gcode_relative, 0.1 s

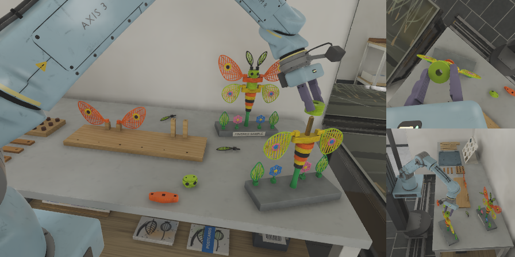R 440 -502 266, -34 -44 -83, -79 61 0, 39. Base. Camera -126 -317 464, 88 13 -45, 16 -99 4

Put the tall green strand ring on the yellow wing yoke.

G91 G1 X-0.2 Y0.0 Z-3.4 A0.0 B0.0 C0.0 S36.4
